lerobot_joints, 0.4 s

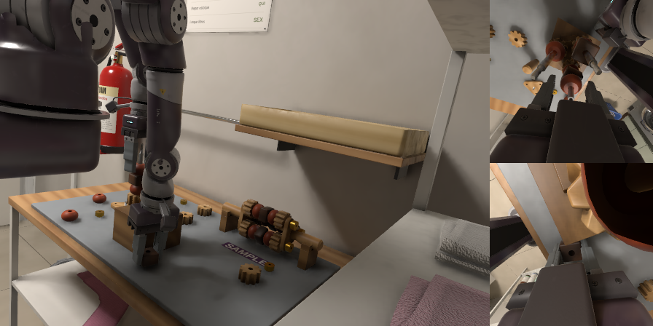R joints -20 22 90 60 64 8 -123, 316 -68 38, 3 14 -99, 98 -18 0, 37. L joints -23 11 52 93 0 25 -52, 366 59 211, 0 0 -100, -97 -26 0, 60. Torso joints 864. Base. Camera -109 -621 405, 78 59 -19, 62 -77 14
{"right_j1.pos": -20.0, "right_j2.pos": 21.9, "right_j3.pos": 90.1, "right_j4.pos": 60.3, "right_j5.pos": 64.2, "right_j6.pos": 7.5, "right_j7.pos": -123.3, "right_grip.pos": 39, "left_j1.pos": -23.0, "left_j2.pos": 10.5, "left_j3.pos": 51.7, "left_j4.pos": 93.0, "left_j5.pos": 0.2, "left_j6.pos": 24.6, "left_j7.pos": -52.0, "left_grip.pos": 64, "t1.pos": 864.2, "forward.pos": 0.0, "left.pos": 0.0, "turn_left.pos": 0.0}

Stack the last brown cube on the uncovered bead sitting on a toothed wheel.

{"right_j1.pos": -18.5, "right_j2.pos": 11.2, "right_j3.pos": 73.4, "right_j4.pos": 86.7, "right_j5.pos": 56.4, "right_j6.pos": 8.3, "right_j7.pos": -116.5, "right_grip.pos": 35, "left_j1.pos": -22.5, "left_j2.pos": 2.4, "left_j3.pos": 49.3, "left_j4.pos": 95.4, "left_j5.pos": -0.6, "left_j6.pos": 32.8, "left_j7.pos": -50.3, "left_grip.pos": 64, "t1.pos": 865.8, "forward.pos": -0.1, "left.pos": 0.0, "turn_left.pos": 0.0}
